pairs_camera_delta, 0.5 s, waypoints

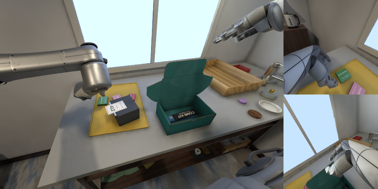R 247 -179 358, -63 23 74, 57 -51 64, 12, tips 15 30 134, 16 71 135, 7 47 80, -11 44 72. L -229 -4 546, 6 28 96, 100 0 -7, 45, tips 12 -9 134, 16 -93 136, 6 -47 80, -11 -44 71. Base. Head -22 38. Camera 463, 0 -79 -62

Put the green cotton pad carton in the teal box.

R: rotation rx=+0.0 ry=-0.1 rz=+0.0 grip=+1 thumb thumb_x=+1 thumb_y=+0 thumb_z=+0 index index_x=+0 index_y=+0 index_z=+0 middle middle_x=+0 middle_y=+0 middle_z=+0 ring ring_x=+0 ring_y=+0 ring_z=+0 | L: position x=+2 y=+20 z=+91 rotation rx=-3.3 ry=-9.8 rz=-6.3 grip=-1 thumb thumb_x=+0 thumb_y=+1 thumb_z=+0 index index_x=+0 index_y=+0 index_z=+0 middle middle_x=+0 middle_y=+0 middle_z=-1 ring ring_x=+0 ring_y=+0 ring_z=+0 | base forward=+0 left=+0 turn_left=+0.0
